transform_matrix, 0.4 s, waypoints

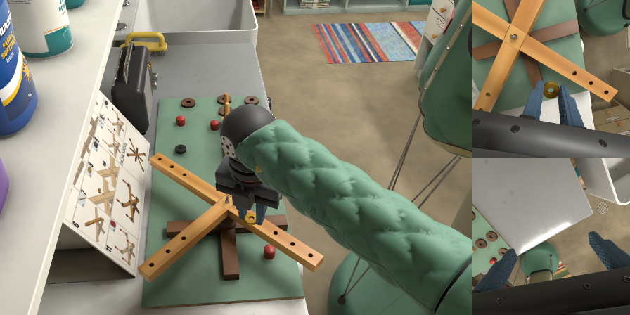R 733 -331 271, 0 0 -100, 0 -100 0, 110. L 497 478 154, -2 -13 -99, -99 16 0, 23. Camera 399 1017 769, 17 -73 -66, -97 -24 1
right matrix: 1.000 0.000 -0.002 0.733 0.000 -1.000 -0.003 -0.331 -0.002 0.003 -1.000 0.271; gripper: 0.110
left matrix: -0.157 -0.987 -0.018 0.497 -0.979 0.158 -0.126 0.478 0.128 -0.002 -0.992 0.154; gripper: 0.023

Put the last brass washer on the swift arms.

right matrix: 1.000 0.000 -0.001 0.734 0.000 -1.000 -0.001 -0.331 -0.001 0.001 -1.000 0.270
left matrix: 0.036 -0.999 0.007 0.550 -0.991 -0.037 -0.131 0.418 0.131 -0.002 -0.991 0.145; gripper: 0.000
